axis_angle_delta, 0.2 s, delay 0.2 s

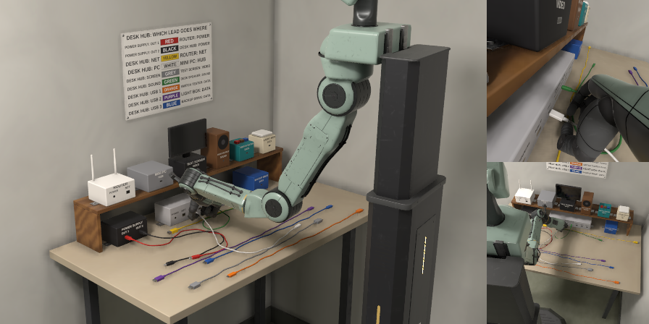R 699 -116 798, 40 -7 -91, -15 -99 2, 7, tips 22 38 128, 24 74 131, 8 53 80, -14 50 70. Base. Camera -765 1601 1760, 56 -76 -32, -81 -59 0

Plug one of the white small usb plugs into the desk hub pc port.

position: 0.0 0.0 -0.1; rotation: 0.47 0.68 -0.56 0.1; gripper: 0.0; thumb: 0.0 0.6 0.0; index: 0.0 -0.5 -0.1; middle: 0.0 -0.1 1.1; ring: 0.0 -0.1 0.9
base: 0.0 0.0 0.0
